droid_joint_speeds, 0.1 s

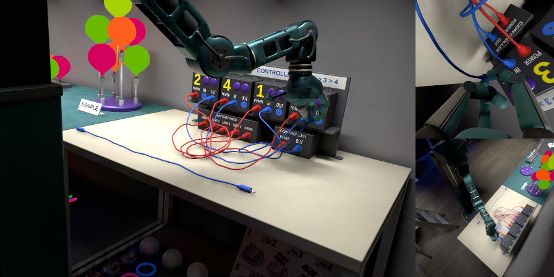R joints 27 42 69 -10 -109 -29, 616 -269 143, 59 -14 -79, 80 8 59, 21, tips 0 30 107, 12 7 150, -11 6 150. Torso joints 685. Base. Camera -373 -567 367, 80 52 -29, 56 -82 8

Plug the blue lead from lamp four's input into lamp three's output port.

[-0.03, 0.21, -0.52, 0.04, 0.26, 0.09, 0.86, 0.000, 0.000, 0.000, 0.000, 0.000, 0.000, 0.000, 0.000, 0.000, 0.000, 0.000, 0.000, 0.00]
